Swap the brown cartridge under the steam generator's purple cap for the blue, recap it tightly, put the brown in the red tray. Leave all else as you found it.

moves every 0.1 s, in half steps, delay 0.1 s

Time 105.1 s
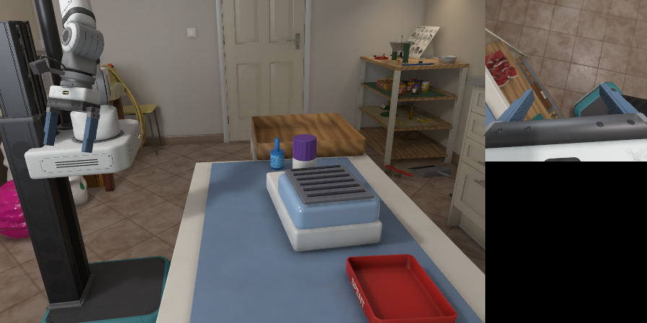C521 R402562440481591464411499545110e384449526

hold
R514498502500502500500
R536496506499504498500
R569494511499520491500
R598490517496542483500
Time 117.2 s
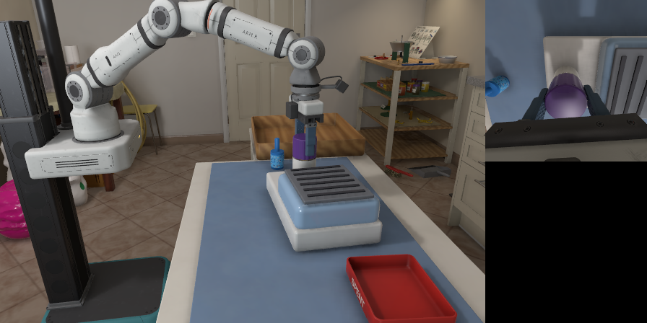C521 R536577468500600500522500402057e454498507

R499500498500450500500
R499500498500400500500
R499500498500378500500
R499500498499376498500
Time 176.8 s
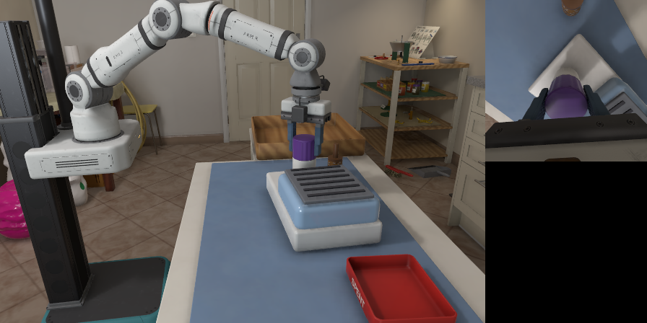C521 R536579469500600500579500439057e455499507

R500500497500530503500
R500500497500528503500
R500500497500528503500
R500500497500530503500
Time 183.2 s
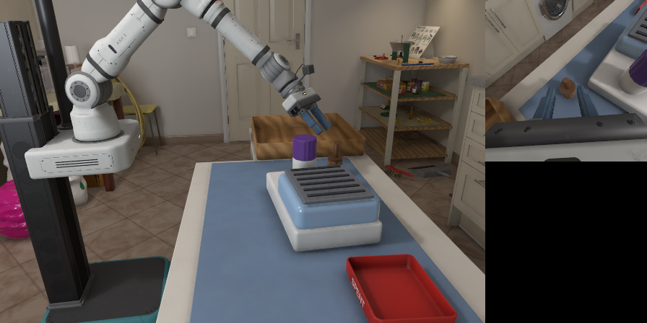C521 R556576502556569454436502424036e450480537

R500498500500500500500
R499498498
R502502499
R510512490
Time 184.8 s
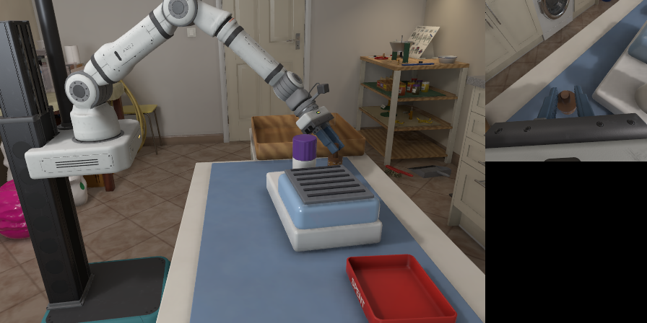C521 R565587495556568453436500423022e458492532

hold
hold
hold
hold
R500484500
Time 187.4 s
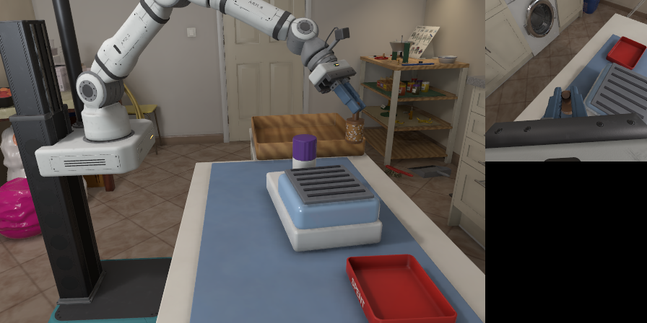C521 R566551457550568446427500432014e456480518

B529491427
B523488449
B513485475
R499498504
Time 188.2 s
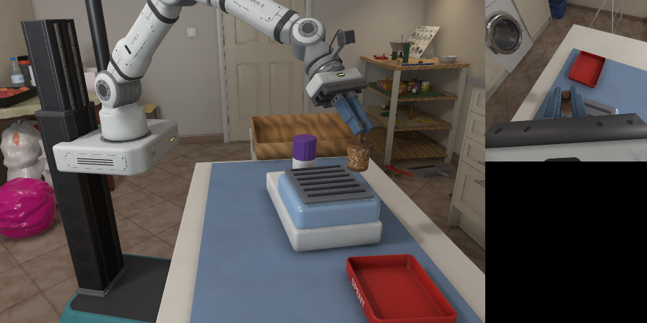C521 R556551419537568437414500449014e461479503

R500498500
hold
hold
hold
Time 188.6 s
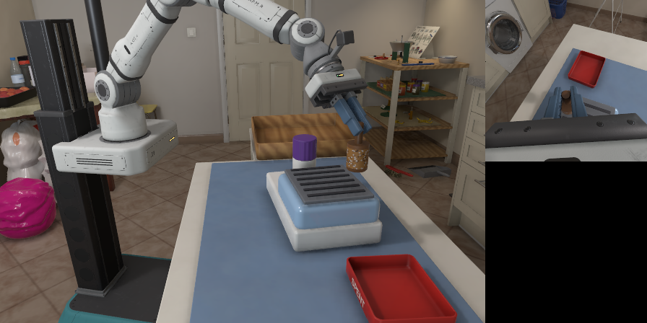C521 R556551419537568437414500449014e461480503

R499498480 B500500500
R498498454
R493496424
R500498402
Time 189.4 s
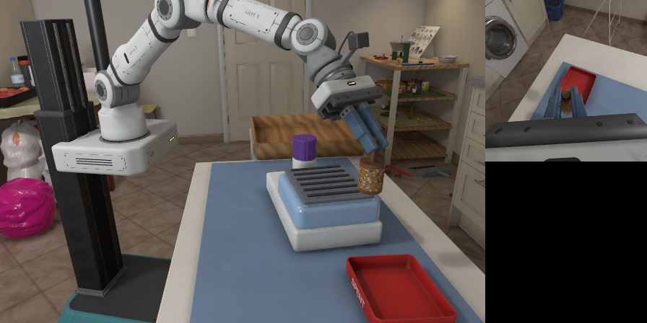C521 R555551391537569438414500449014e464495487

R497562410
R497582434
R499598460
R501604481498498499500
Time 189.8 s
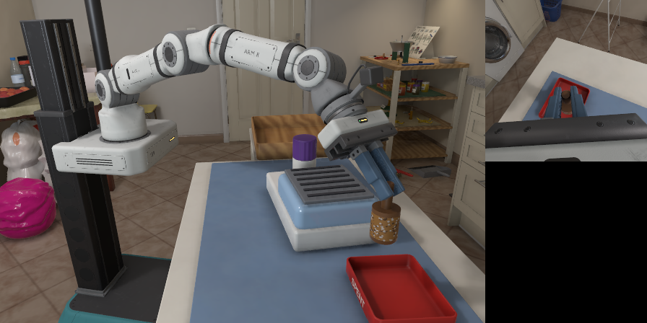C521 R555564372537569438414500449014e467521474

R499588494
R497566500
R499542502
R499528502
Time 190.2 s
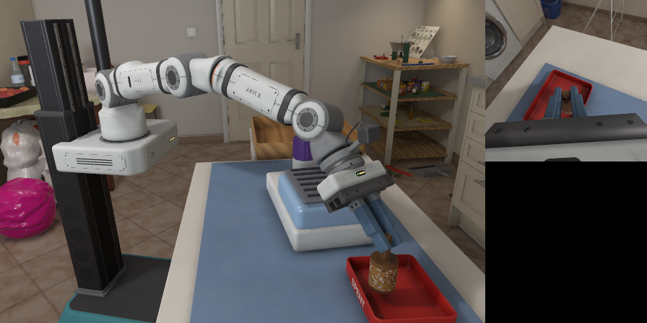C521 R555582369538568437415500448014e468531472

R499512502
hold
R500502500
hold
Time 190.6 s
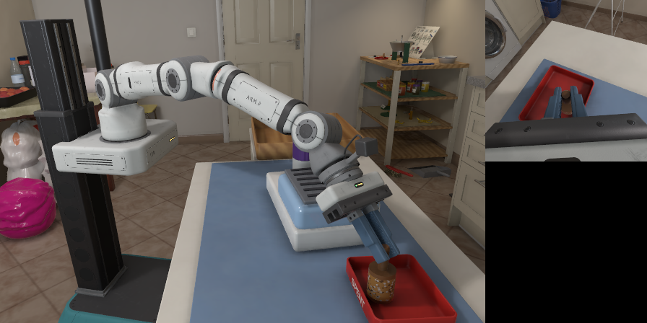C521 R555586369538568437415500448014e468532472

hold
R500502500500500500532
hold
hold
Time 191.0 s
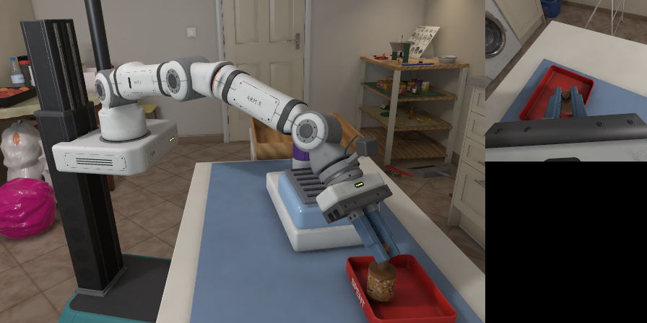C521 R555586369538568437415500448014e468532472

hold
hold
hold
hold
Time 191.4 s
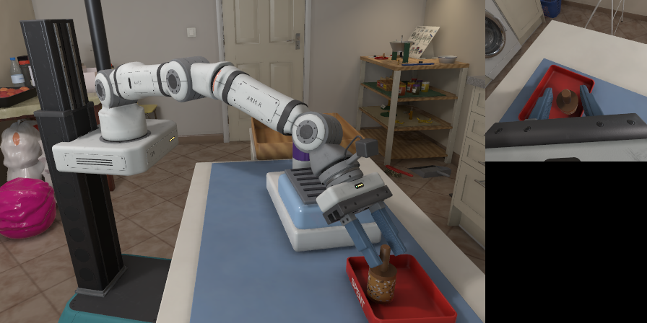C521 R555587369538568437415500448046e468533472

hold
R499496502
R495480507
R491456513
R482428526
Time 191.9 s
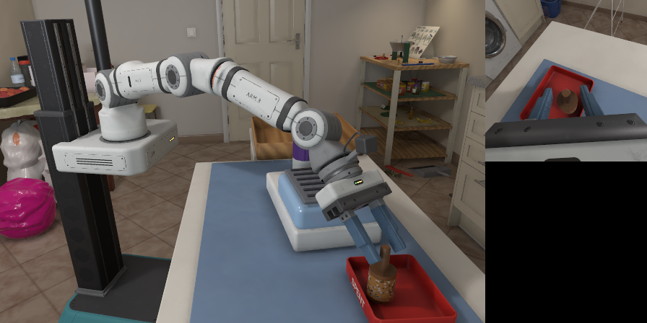C521 R554584370538568437415500448046e468530472

R472412539
R459410552
R451424559
R458446549
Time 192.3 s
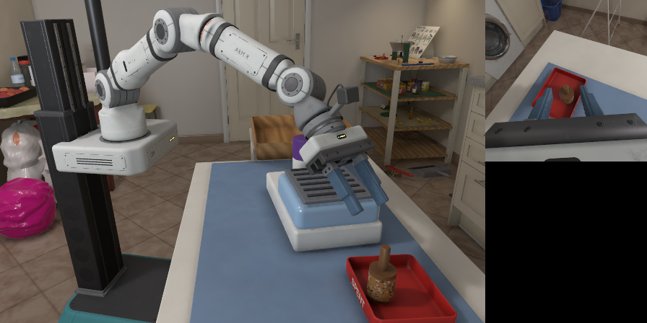C521 R547566379538568437415500448046e463506478

R471466534
R486488517
hold
R500500500
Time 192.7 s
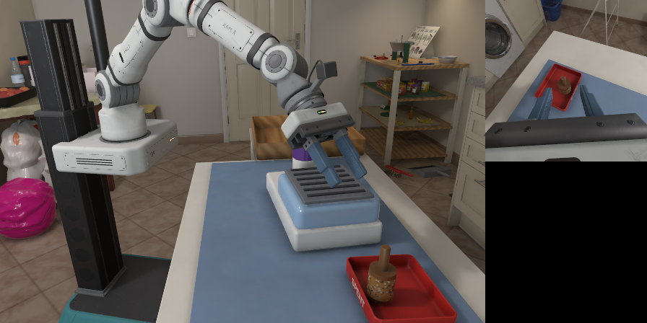C521 R542560385538568437415500448046e457491484

hold
hold
hold
hold
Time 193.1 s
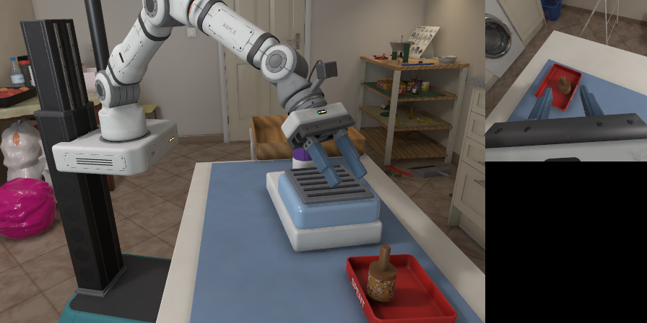C521 R542560385538568437415500448046e457491484

hold
hold
hold
hold
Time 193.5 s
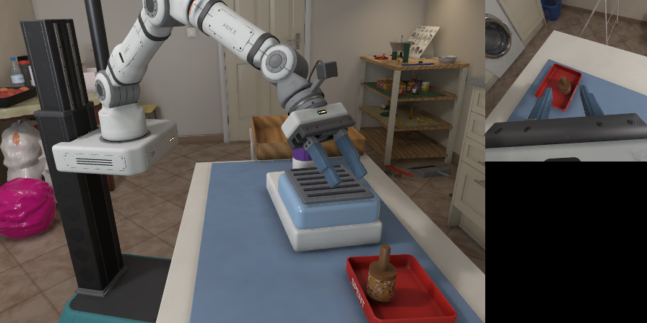C521 R542560385538568437415500448046e457491484

done
